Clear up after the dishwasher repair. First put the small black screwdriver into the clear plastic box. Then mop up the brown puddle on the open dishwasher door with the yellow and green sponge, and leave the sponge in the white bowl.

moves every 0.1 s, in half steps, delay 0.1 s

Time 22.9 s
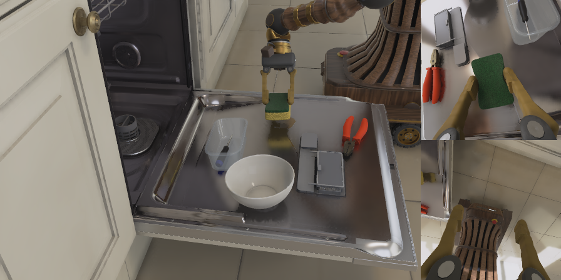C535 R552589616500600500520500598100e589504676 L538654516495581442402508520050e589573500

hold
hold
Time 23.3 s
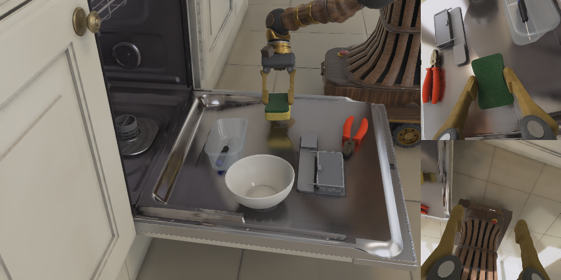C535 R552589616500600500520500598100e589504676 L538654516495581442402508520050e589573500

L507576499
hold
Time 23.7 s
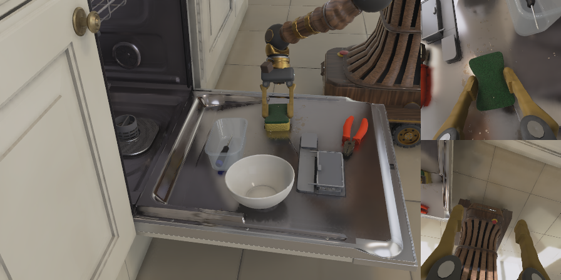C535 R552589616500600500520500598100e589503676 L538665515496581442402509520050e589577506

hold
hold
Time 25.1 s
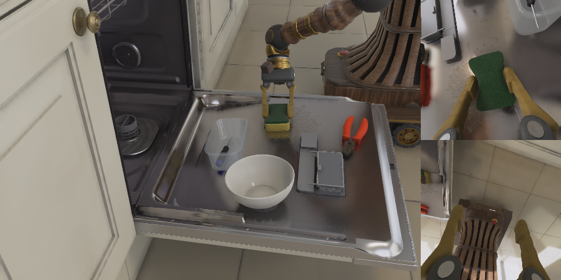C535 R552589616500600500520500598100e589504676 L538665515495581442402509520050e589577506

hold
hold
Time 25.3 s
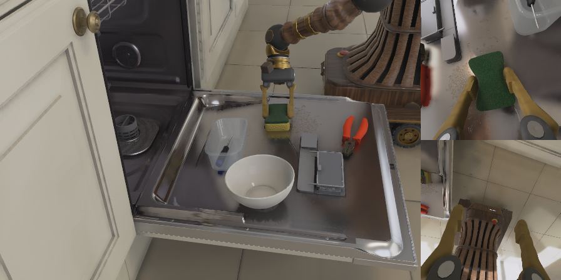C535 R552589616500600500520500598100e589504676 L538665515495581442402509520050e589577506

hold
hold
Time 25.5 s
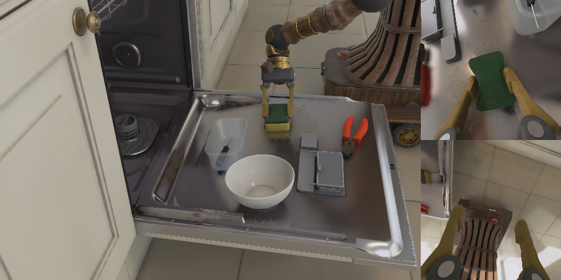C535 R552589616500600500520500598100e589504676 L538665515495581442402509520050e589577506

hold
hold
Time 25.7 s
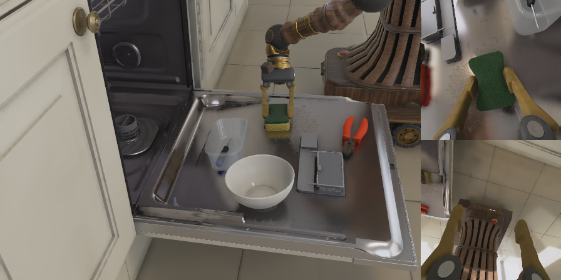C535 R552589616500600500520500598100e589504676 L538665515495581442402509520050e589577506

hold
hold
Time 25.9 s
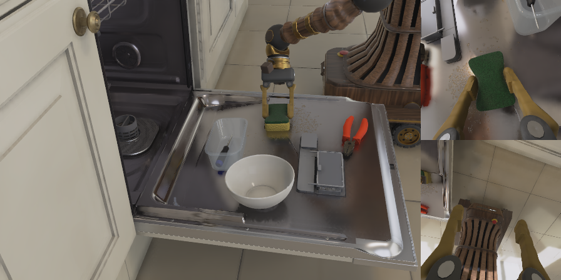C535 R552589616500600500520500598100e589504676 L538665515495581442402509520050e589577506

hold
hold
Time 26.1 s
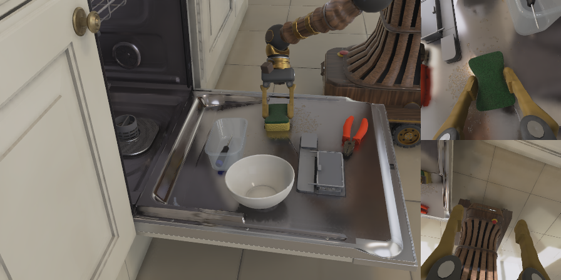C535 R552589616500600500520500598100e589504676 L538665515495581442402509520050e589577506

hold
hold
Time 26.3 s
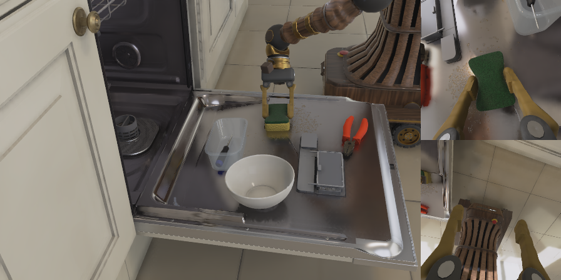C535 R552589616500600500520500598100e589504676 L538665515495581442402509520050e589577506

hold
hold
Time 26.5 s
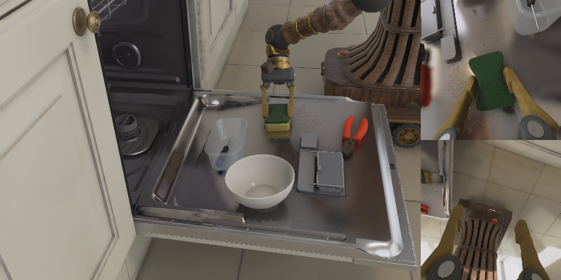C535 R552589616500600500520500598100e589504676 L538665515495581442402509520050e589577506

hold
hold
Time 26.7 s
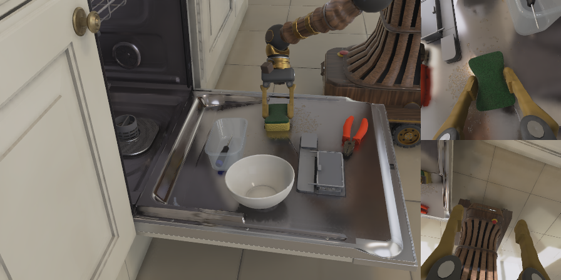C535 R552589616500600500520500598100e589504676 L538665515495581442402509520050e589577506

hold
hold
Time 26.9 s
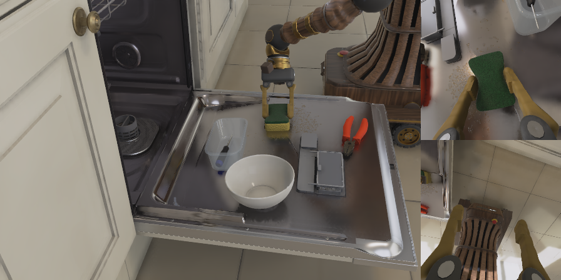C535 R552589616500600500520500598100e589504676 L538665515495581442402509520050e589577506

hold
hold
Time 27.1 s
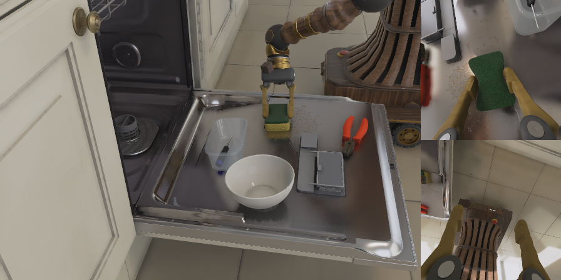C535 R552589616500600500520500598100e589504676 L538665515495581442402509520050e589577506

hold
L499502497501502498500
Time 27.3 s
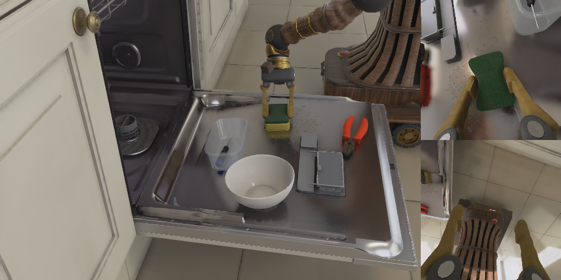C535 R552589616500600500520500598100e589504676 L538665515495581442402509520050e589577506

L480502491503506499500
L455502482503514499500
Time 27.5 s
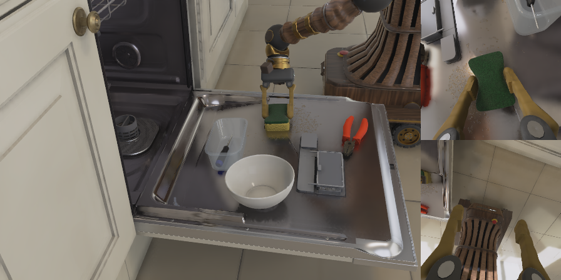C535 R552589616500600500520500598100e589504676 L538665515495581442403509521050e589577506

L429502475503522499500
L417500477504528497500
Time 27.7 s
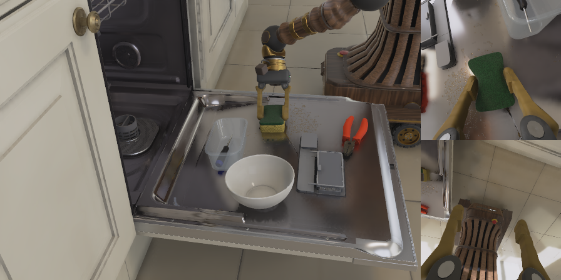C535 R552589616500600500520500598100e589504676 L533665513493582443404510525050e588576507

L417502497504536497500
L422502521504542500500
